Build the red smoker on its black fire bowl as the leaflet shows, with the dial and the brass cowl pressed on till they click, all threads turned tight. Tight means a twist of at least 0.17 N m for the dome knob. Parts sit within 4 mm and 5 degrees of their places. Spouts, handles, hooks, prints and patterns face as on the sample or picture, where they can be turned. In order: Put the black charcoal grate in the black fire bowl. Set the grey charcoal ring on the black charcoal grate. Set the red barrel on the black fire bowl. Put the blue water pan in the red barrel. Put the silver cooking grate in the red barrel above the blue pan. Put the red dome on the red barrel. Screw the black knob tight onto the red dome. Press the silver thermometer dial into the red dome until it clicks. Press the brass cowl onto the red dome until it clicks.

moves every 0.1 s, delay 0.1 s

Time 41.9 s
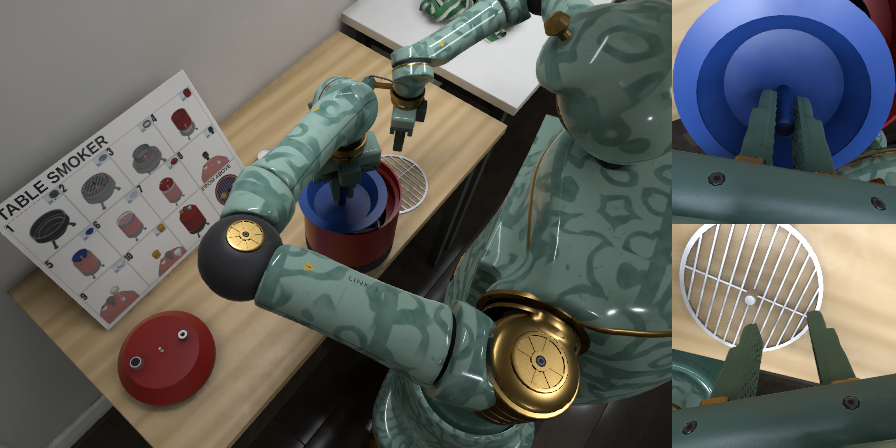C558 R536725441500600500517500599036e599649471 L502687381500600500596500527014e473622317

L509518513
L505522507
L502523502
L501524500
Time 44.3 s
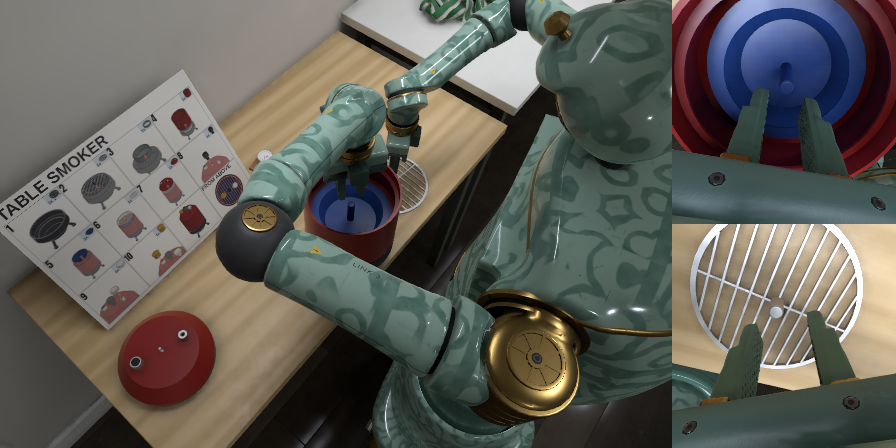C558 R533738432500600500517500599036e591657468 L504692387500600501598500522026e475625322

L470476479500516499500
R500500499 L462490473499517499500e486509464
L459502471499518500500e487516463
L459510471500518501500
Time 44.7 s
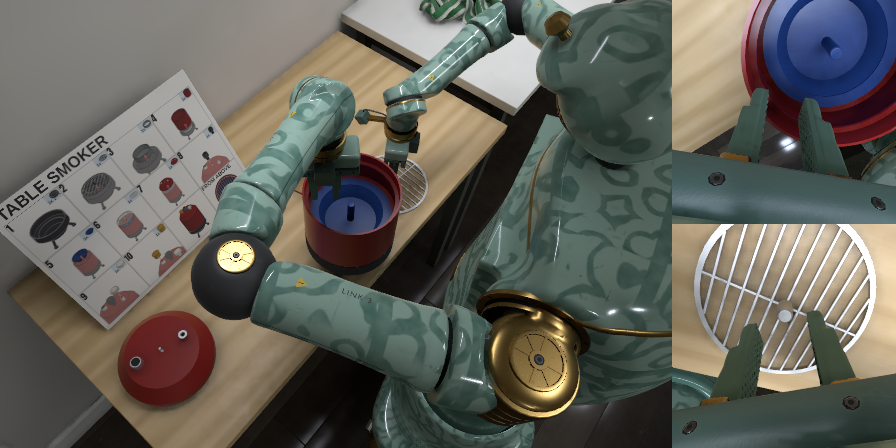C558 R533739431500600500517500599036e590658467 L489686376500600500600500497026e469626307

L460514471500518500500
L461518471500518500500
L461520472500518501500
L462521473500518501500
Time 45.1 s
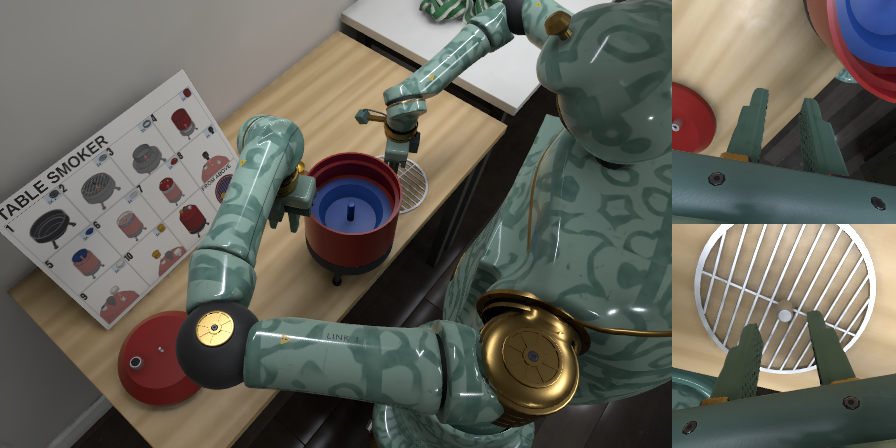C558 R533739431500600500517500599036e590658468 L471693364500600501595500470026e466635292

L463523473499518500500
L464523474500518500500
L463524474500518501500
L463524473500518501500
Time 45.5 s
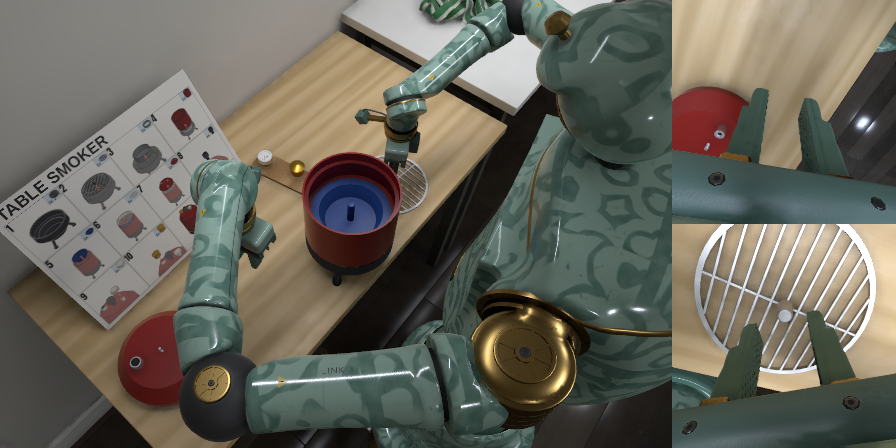C558 R533739431500600500517500599036e590658468 L457702354501600500586500448026e467642284

L464524473500518500500
L464523474500518500500
L463523475500518501500
L463524474501518501500
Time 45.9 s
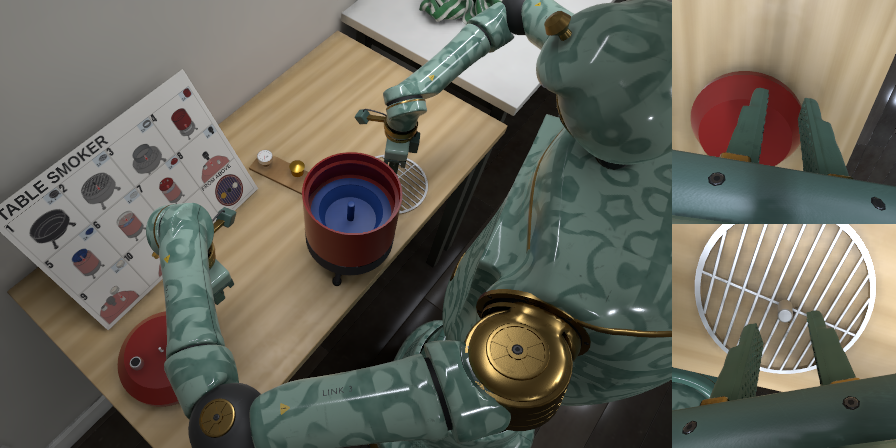C558 R533739431500600500517500599036e590658467 L438714342501600500566499425026e469652277

L464524474501518500500
L464522474500518501500
L464521476500517501500
L470517480500515501500
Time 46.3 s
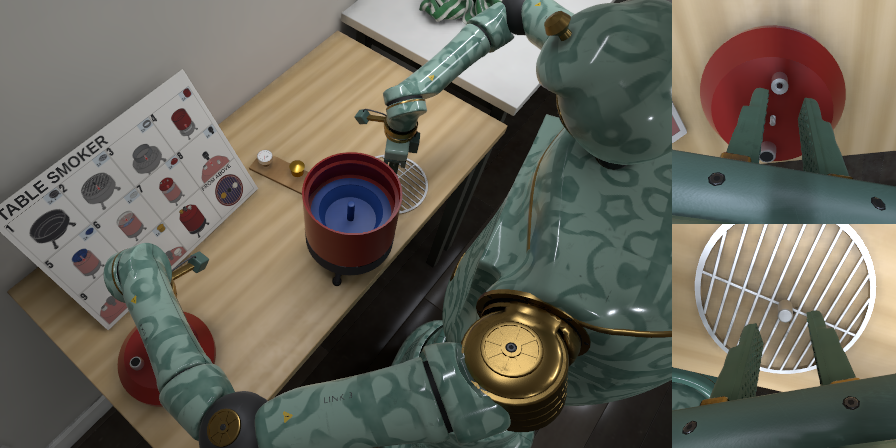C558 R533739431500600500517500599036e590658467 L422724330501600500544500410026e470657278

L479512486500511501500
L488506492501506501500
L495502498
hold
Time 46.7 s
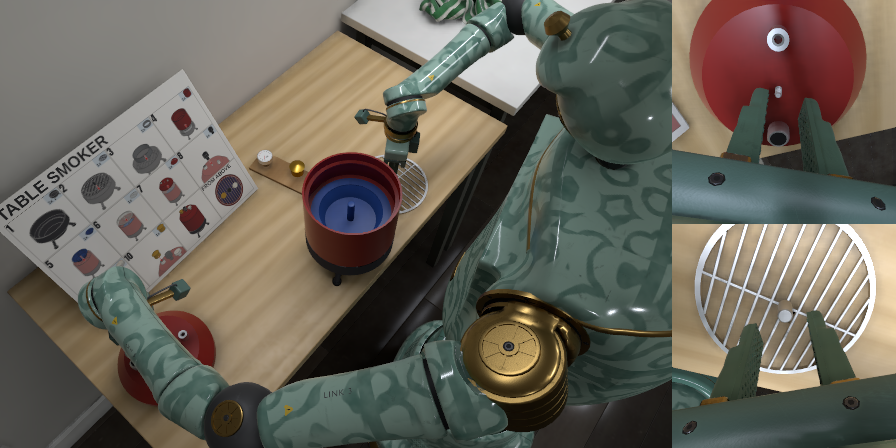C558 R533739431500600500517500599036e590658467 L416728326500600500535500406026e470659280

hold
hold
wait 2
R500500500 L501498501
hold
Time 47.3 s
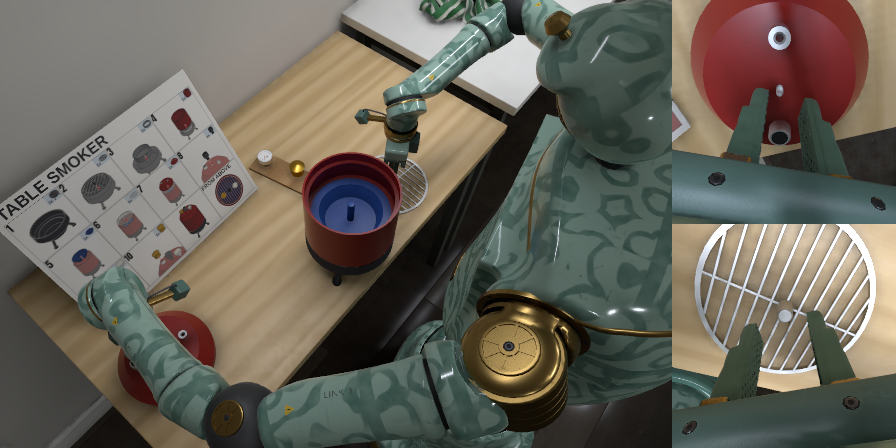C558 R533739431500600500517500599036e590658467 L416727326500600500535500406026e470659280

L500499500
R501500500
hold
R501501500
R502507500
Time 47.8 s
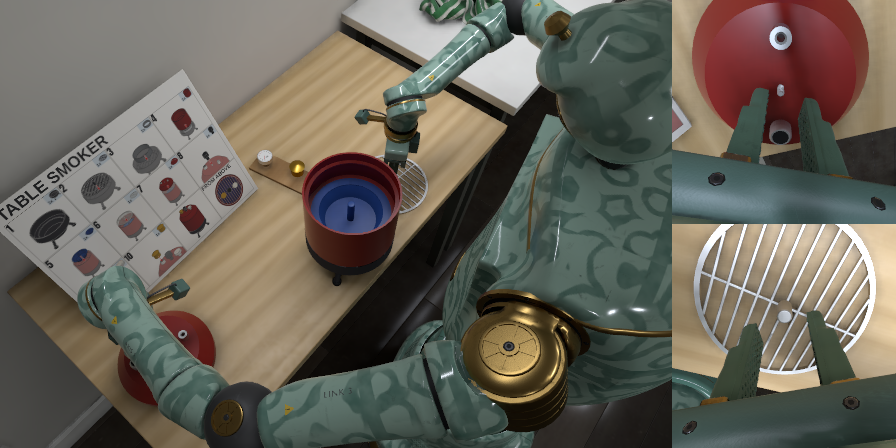C558 R533739432500600500517500599036e591658467 L416727326500600501535501406026e470659280

R503515500
R503520499
R502521499
R501517500
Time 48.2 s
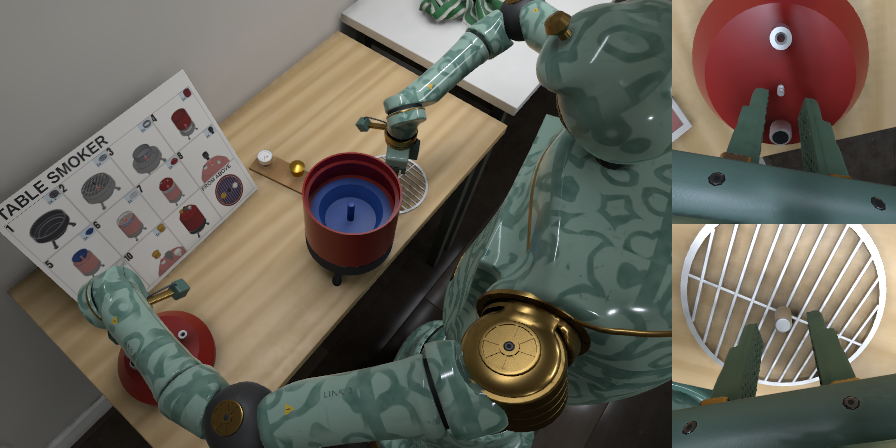C558 R534746431500600500517500599036e590661467 L416727326500600501535501406026e470659280

R500513500
R500507499
hold
hold
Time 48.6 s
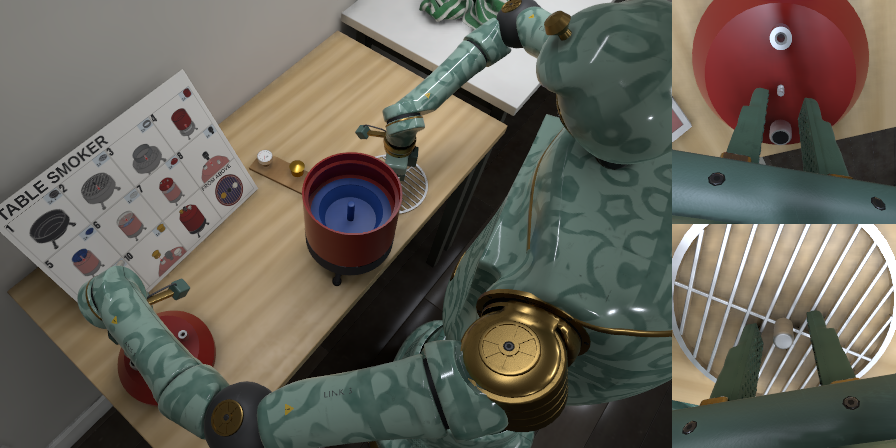C558 R534751431500600500517500599036e590664465 L416727326500600501535501406026e470659280

R501499500500500500464
hold
hold
hold
hold
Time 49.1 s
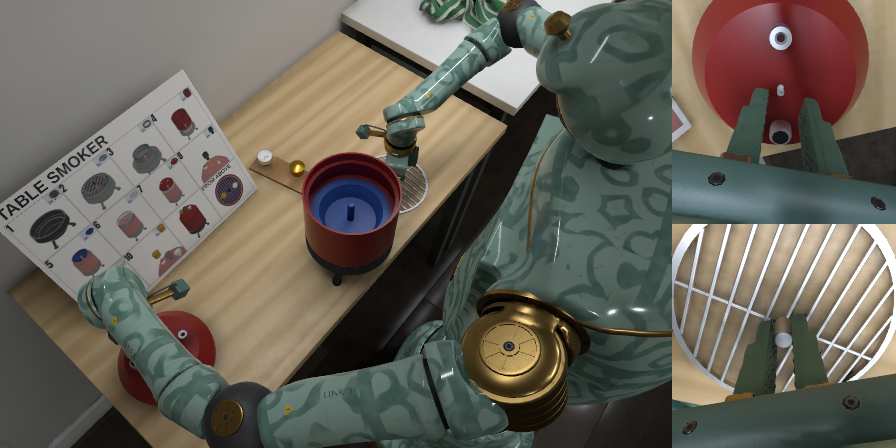C558 R534751431500600500517500599013e590664465 L416727326500600501535501406026e470659280

hold
R500489500500498500500
R500477501500496500500
R500462502500492500500
R500451503500488500500
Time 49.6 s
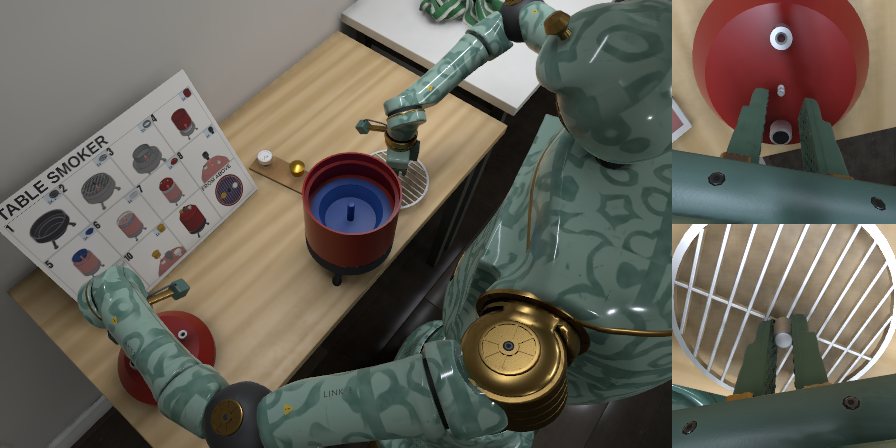C558 R534744432500600500513500599013e590661466 L416727326500600501535500406026e470659280

R500447505500486500500
R501447506500486500500
R500447505500486499500
R499447504501486499500
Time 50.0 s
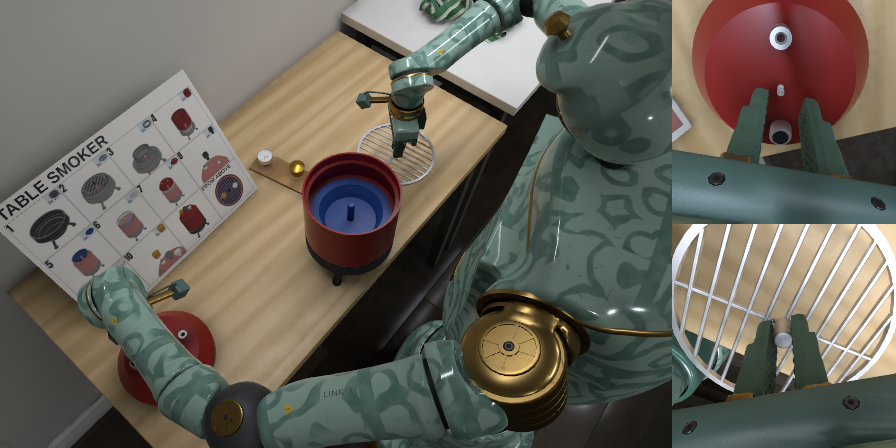C558 R534719434500600500490500599013e594647471 L416727326500600501535500406026e470659280

R498446503501486500500
R497446500500486500500
R494448492500486500500
R490452484500485500500e483474497
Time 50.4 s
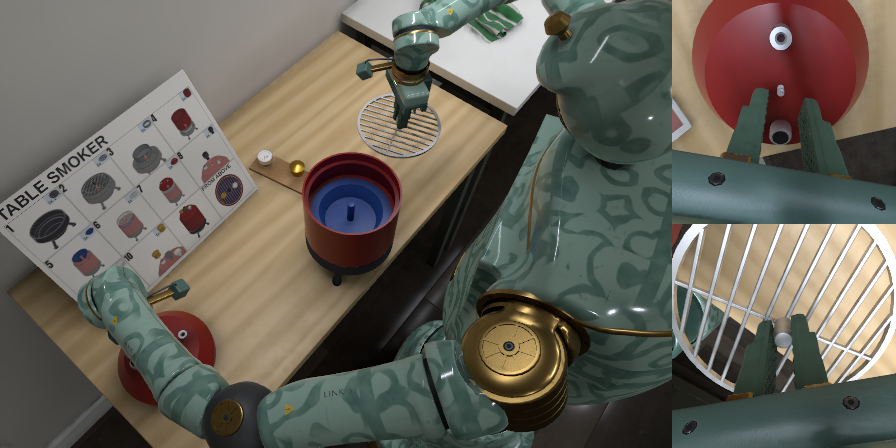C558 R532697434500600500469500595013e594636471 L416727327500600500535500406026e470659280

R484462473500485500500e470478493
R479473463500486500500e459485489
R477486456500486500500e453492485
R476495454499486500500e452496481
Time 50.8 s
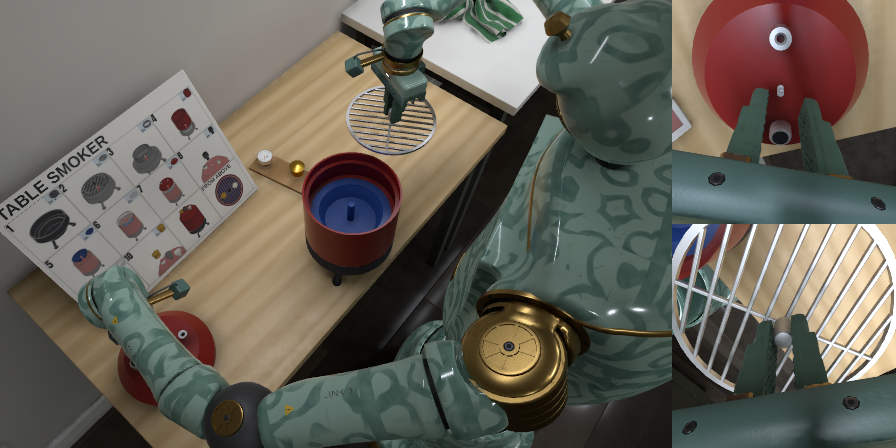C558 R524685419501600501449500586013e578629467 L416727326500600500535500406026e470659280

R476502453499486500500e453499478
R476506454500486501500
R477509456500487501500
R479509459499488501500
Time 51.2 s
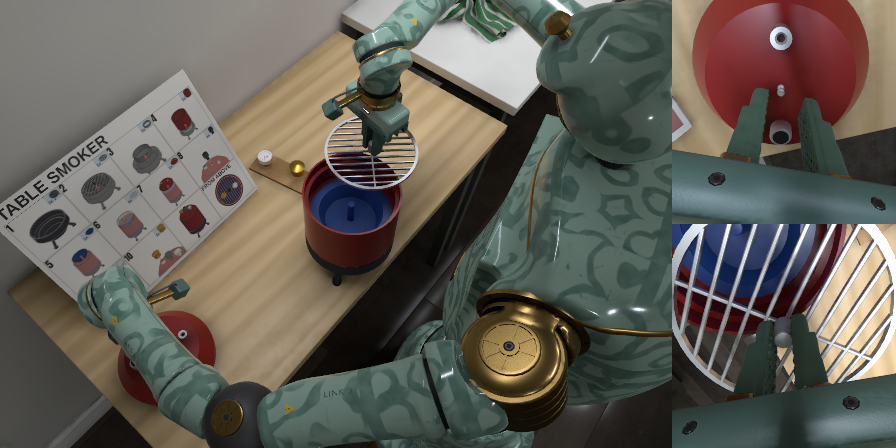C558 R513687400501600501433500574013e558629456 L416727326500600501535500406026e470659280

R484507469499490500500
R490505480499494501500
R496502491500497501500
R499500498
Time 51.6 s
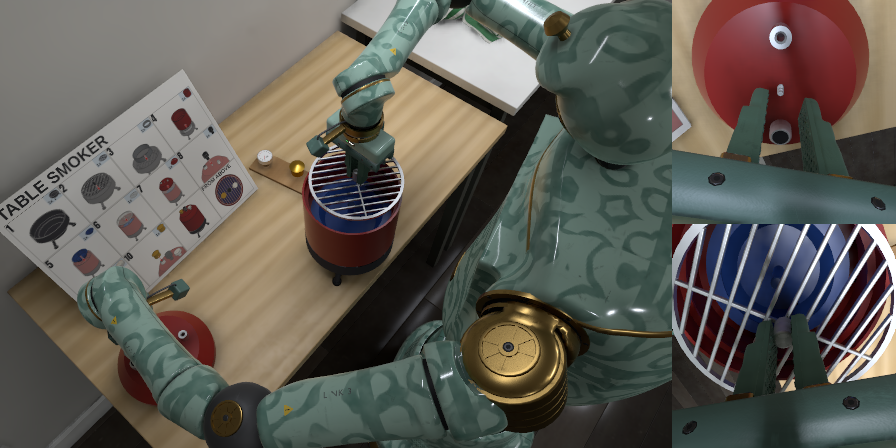C558 R508690390500600500425500567013e550630450 L416727326500600501535500406026e470659280

R500499500500500500500
hold
hold
R498501495
R496504491499499500500
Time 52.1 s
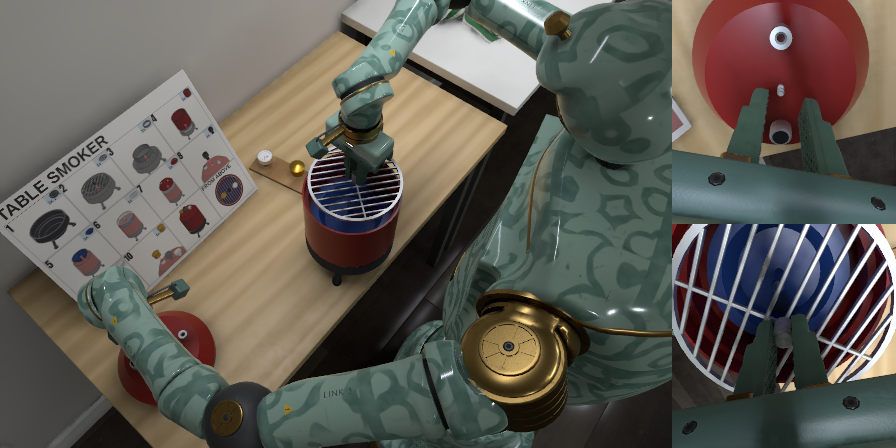C558 R508690390500600500425500567013e550630450 L416727326500600501535500406026e470659280

R497507493
R499510497
R500512499
R501512500
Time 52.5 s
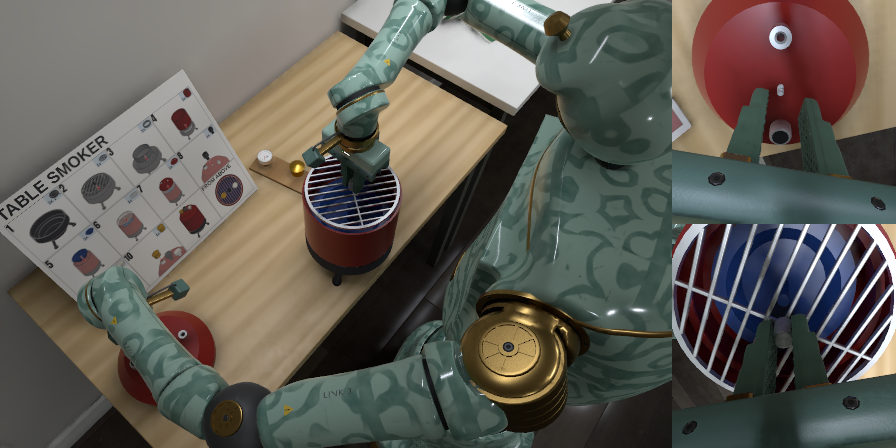C558 R507693388500600499425501566013e548632448 L416727326500600501535501406026e470659280

R501513500
R501512500
R501507500
hold
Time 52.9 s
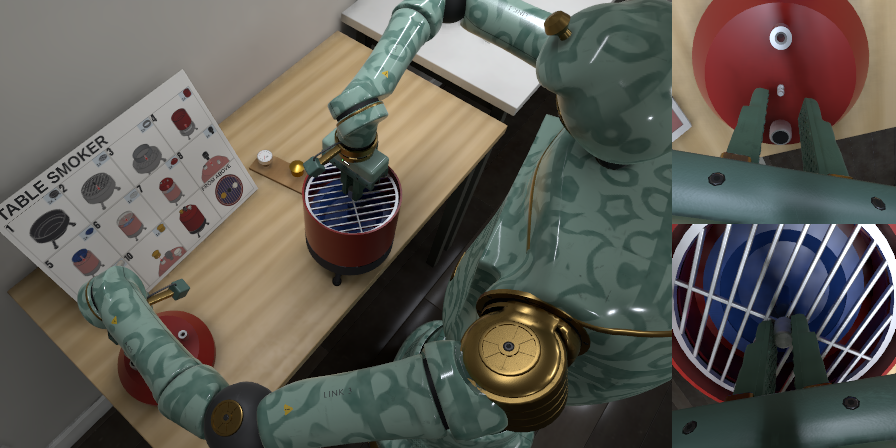C558 R507699388500600499425501566013e547636448 L416727326500600501535501406026e470659280

hold
R501502500500500499515
hold
hold
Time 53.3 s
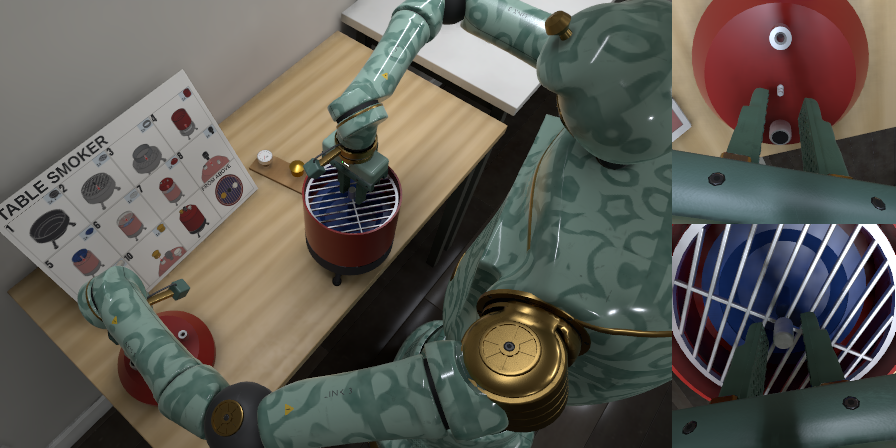C558 R507700388501600499425501566028e547636447 L416727326500600501535500406026e470659280

hold
R500493500 L500502500
R500482500 L498508501
R502471504500498501516 L498514501
